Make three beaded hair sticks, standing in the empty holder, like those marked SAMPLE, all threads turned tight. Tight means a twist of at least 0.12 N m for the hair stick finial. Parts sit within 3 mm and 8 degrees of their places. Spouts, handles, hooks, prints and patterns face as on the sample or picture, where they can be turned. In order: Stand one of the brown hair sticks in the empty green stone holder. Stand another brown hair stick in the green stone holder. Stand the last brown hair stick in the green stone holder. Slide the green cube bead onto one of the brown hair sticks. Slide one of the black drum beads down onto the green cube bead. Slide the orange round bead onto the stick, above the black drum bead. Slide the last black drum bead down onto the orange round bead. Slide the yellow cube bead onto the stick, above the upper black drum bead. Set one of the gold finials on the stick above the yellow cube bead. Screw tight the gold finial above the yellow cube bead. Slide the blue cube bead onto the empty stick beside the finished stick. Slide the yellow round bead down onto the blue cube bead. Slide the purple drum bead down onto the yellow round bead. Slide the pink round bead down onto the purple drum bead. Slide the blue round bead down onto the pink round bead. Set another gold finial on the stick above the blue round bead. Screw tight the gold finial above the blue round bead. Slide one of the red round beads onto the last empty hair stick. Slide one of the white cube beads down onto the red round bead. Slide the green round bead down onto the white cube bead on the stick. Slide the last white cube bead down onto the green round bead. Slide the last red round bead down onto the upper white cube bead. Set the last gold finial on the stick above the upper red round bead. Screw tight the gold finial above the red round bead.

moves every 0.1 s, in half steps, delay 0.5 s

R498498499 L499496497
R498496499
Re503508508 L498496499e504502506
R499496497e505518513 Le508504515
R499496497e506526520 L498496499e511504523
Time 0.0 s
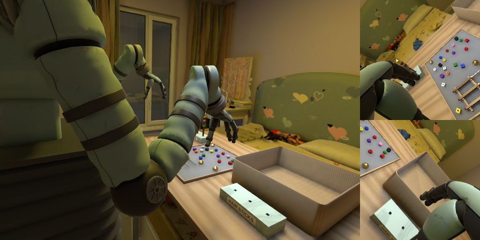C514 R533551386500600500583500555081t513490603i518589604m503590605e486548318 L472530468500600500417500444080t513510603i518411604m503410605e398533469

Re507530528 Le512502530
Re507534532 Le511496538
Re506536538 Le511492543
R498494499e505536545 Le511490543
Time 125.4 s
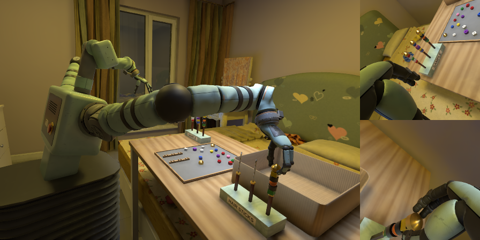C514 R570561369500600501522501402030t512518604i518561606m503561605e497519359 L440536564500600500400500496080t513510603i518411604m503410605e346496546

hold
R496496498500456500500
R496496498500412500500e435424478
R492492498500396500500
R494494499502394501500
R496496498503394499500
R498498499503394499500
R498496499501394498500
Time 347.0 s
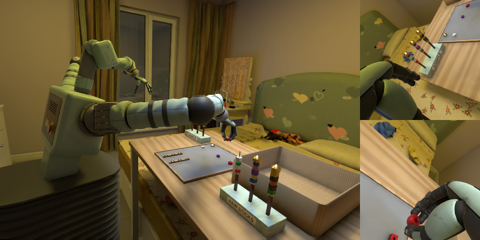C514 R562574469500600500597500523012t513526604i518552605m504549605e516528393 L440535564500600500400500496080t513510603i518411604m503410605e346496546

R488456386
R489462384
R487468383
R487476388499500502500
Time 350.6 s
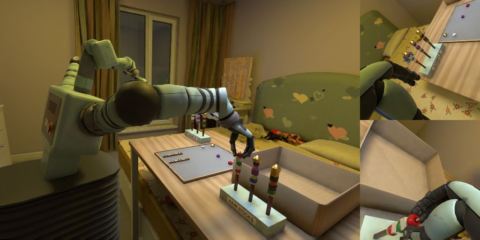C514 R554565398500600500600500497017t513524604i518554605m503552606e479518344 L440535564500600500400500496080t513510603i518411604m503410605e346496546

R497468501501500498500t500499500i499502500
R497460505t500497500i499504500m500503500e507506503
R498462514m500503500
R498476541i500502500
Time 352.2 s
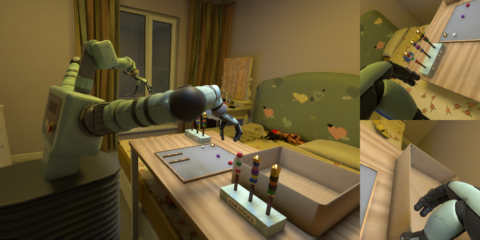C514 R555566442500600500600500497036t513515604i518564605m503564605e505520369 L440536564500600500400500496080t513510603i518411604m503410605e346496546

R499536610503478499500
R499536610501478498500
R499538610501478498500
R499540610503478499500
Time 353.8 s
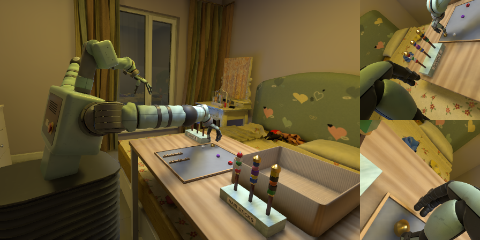C514 R555597523500600500595500532037t513515604i518564605m503564605e508544444 L440536565500600500400500496080t513510603i518411604m503410605e346496546

R501496494
hold
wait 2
R497506496
R497516496
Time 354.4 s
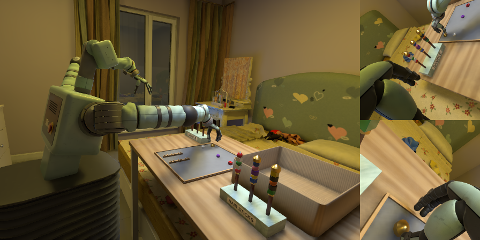C514 R555597523501600500595500532037t513515604i518564605m503564605e509544444 L440536565500600500400500496080t513510603i518411604m503410605e346496546

R497524496501500503500
R497530496t500503500i500497500m500497500e493514510
R497524496t500505500i500495500m500495500
R497512496t500505500i500495500
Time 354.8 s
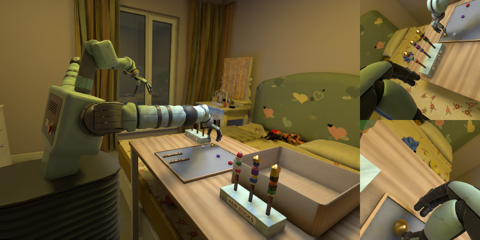C514 R555597523501600500595499532037t513515604i518564605m503564605e509544444 L440536565500600500400500496080t513510603i518411604m503410605e346496546

Rt500505500i500495500m500495500
Rt500504500i500495500m500495500
R499498497t500504500i500495500m500495500
Rt500504500i500494500m500495500
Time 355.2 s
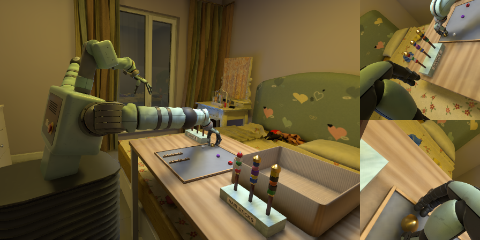C514 R555603523499600500595501532034t513516604i518563605m503563605e508547444 L440536565500600500400500496080t513510603i518411604m503410605e346496546

Rt500499500i500499500m500495500
R497496496t500502499i500497499m500500499
R497484496501500498500t500508498i500496498m500500499
R498466495t501513497i500494498m500499499
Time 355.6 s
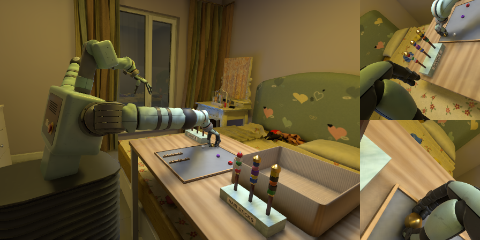C514 R555604523499600500595501532022t513522604i518557606m503556605e508547445 L440536565500600500400500496080t513510603i518411604m503410605e346496546

R498446486i500493498m500497499
R498430471
R500416449
R500408429
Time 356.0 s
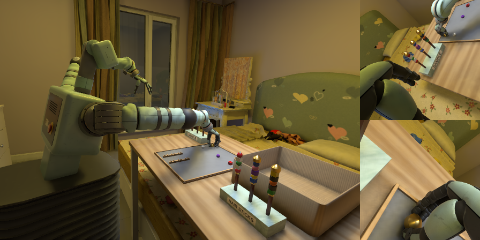C514 R555604523500600500595500532021t513521605i518554605m503554605e508547445 L440536565500600500400500496080t513510603i518411604m503410605e346496546

R498408415e523444418
R499410409
R500414402
R500420398
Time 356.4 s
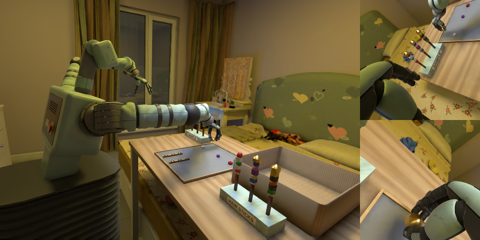C514 R555592519500600501595499532019t513523604i518555605m503555605e511542440 L440536565500600500400500496080t513510603i518411604m503410605e346496546

R499424395
R500428392497498501500
R499436389497492501500
R499442386499484502500
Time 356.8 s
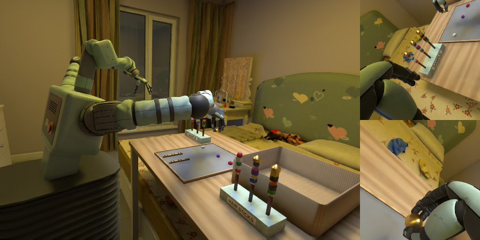C514 R555573500501600501595499532019t513523604i518554605m503554605e516530421 L440535564500600500400500496080t513510603i518411604m503410605e346496546

R498448382499474502500
R500456378499466502500
R501464377499460502500
R501470377497458501500
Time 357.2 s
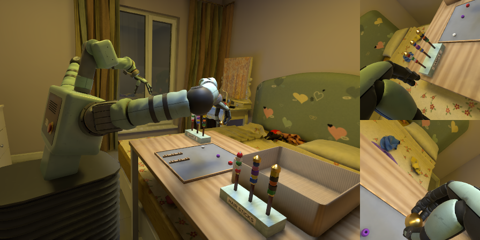C514 R555557477501600501594499533019t513523604i518554605m503554605e515522399 L440536564500600500400500496080t513510603i518411604m503410605e346496546

R499480376497456501500
R500488374499454502500
R501498372500458500500e442500444
R499510376500462500500
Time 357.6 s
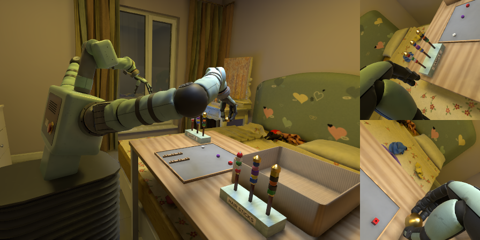C514 R554547451501600501585499553019t513523604i518554605m503554605e507519374 L440535564500600500400500496080t513510603i518411604m503410605e346496546

R499522389499470502500
R500528402499478502500
R499526433500488500500
R498518462
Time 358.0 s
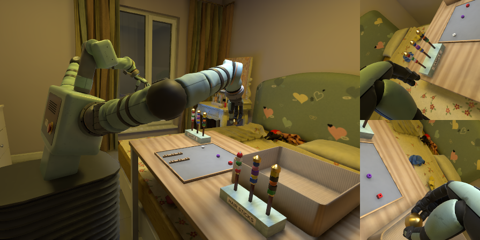C514 R554544424501600500563500578019t513523604i518554605m503554605e493517355 L440535564500600500400500496080t513510603i518411604m503410605e346496546

R499508484
hold
hold
hold
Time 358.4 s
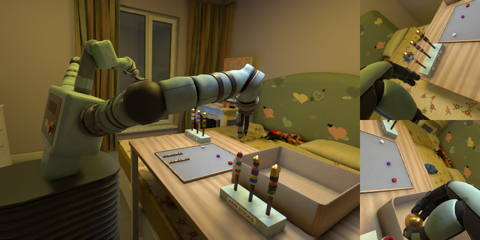C514 R554550401500600500546499589019t513523604i518554605m503554605e482517347 L440535564500600500400500496080t513510603i518411604m503410605e346496546

hold
hold
R495496502
hold
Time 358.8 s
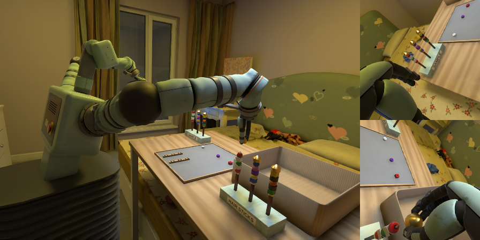C514 R554552398500600500545500589019t513523604i518554605m503554605e480518346 L440536564500600500400500496080t513510603i518411604m503410605e346496547

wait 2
R497506501
R495516502
R496524500
R498526499
R498522499
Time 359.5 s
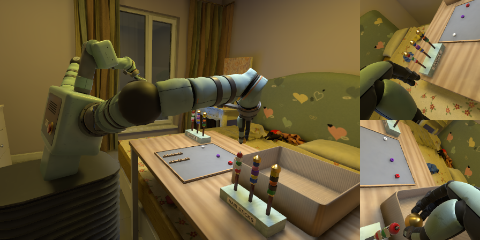C514 R554552398500600500545500589019t513523604i518554605m503554605e480518345 L440535564500600500400500496080t513510603i518411604m503410605e346496546

R496514500
R496510500
R498508499
hold
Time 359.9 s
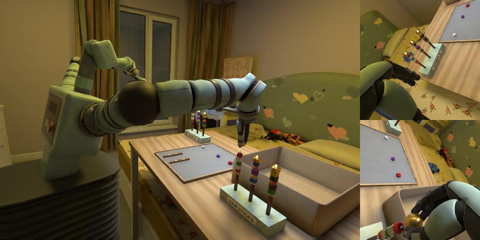C514 R554556399500600500545500589019t513523604i518554605m503554605e480518345 L440535564500600500400500496080t513510603i518411604m503410605e346496546

R497498501500508500500
R497498501499546502500
R498498499497588501500e470476493
R498498499498606499500t503510497i499493498
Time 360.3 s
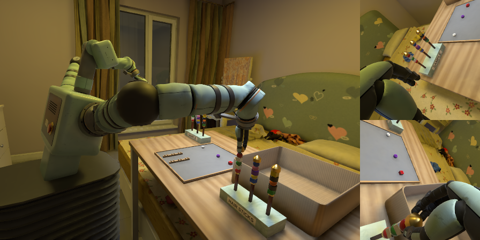C514 R554560399500600500546500589019t513523604i518554605m503554605e479518345 L440535564500600500400500496080t513510603i518411604m503410605e346496546

R498498499501610498500
R499498502501610498500e513470524
R502498501499610497500
R503498499499610497500
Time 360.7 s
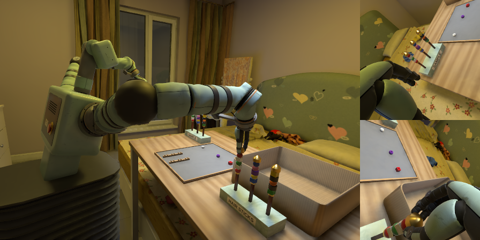C514 R554561399499600500558501581018t513523604i518554605m503554605e478517344 L440536564500600500400500496080t513510603i518411604m503410605e346496546

R501498498499612497500
R499496497499612497500
R498496499498602499500t501508498i499494498
R500498500498562499500t500503500i500498500m500499500
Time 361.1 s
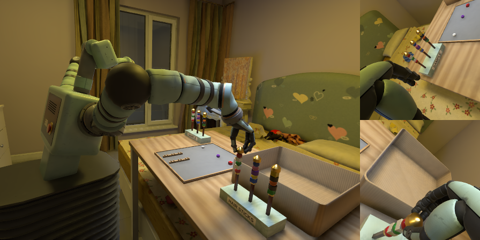C514 R553561399499600500599501513019t514523604i518554605m503554605e475509347 L440536564500600500400500496080t513510603i518411604m503410605e346496546

Rt500499500i500501500m500501500
R495496497498504499500t500499500i500501500m500502500
Rt500498500i500502500m500502500
Rt501498500i500502500m500503500
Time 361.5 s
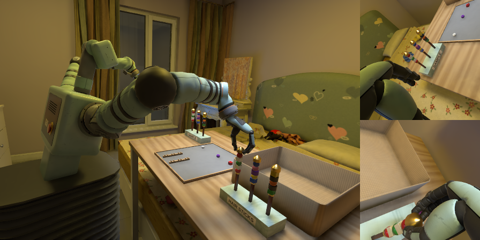C514 R554561399500600501575501434019t514523604i518554605m503554605e489512355 L440536564500600500400500496080t513510603i518411604m503410605e346496546

Rt501497500i500504500m500504500
Rt500498500m500504500
Rt499498500i500503500
hold
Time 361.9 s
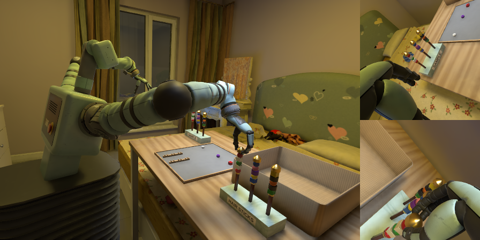C514 R554561399500600500554500416022t513521604i518556605m503555605e496517359 L440535564500600500400500496080t513510603i518411604m503410605e346496546

hold
hold
hold
hold
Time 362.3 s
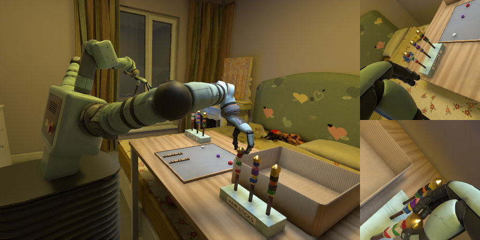C514 R554561399500600500554500416028t514519604i518560605m503559605e496518359 L440536564500600500400500496080t513510603i518411604m503410605e346496546

R499498497
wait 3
R496498498502454501500
R496498498502406501500e430448460
R495492497502386501500
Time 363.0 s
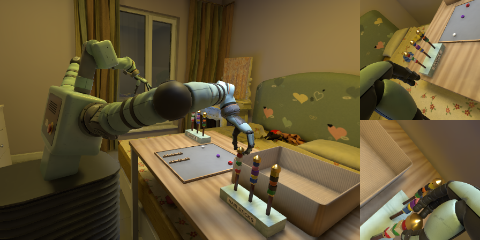C514 R554561399500600500554500416030t513518604i518561605m503561605e496518359 L440536564500600500400500496080t513510603i518411604m503410605e346496546

R494494499502384501500
R497496501503386499500
R500496500503386499500
R500496500503386499500e486534473
